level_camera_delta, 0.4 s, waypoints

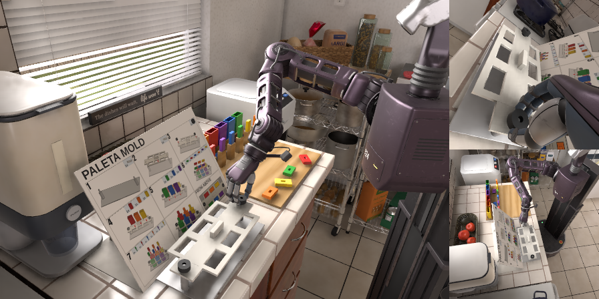R 64 563 755, 0 100 0, -76 -1 -66, 22, tips 12 21 105, 20 56 105, 5 55 105, -8 34 55, -18 33 49. Base. Camera 643, 2 48 88, 100 -3 0

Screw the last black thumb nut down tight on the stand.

R500500500500596499484t502522493i498489497m499488495r500500497l501500497 B500500500
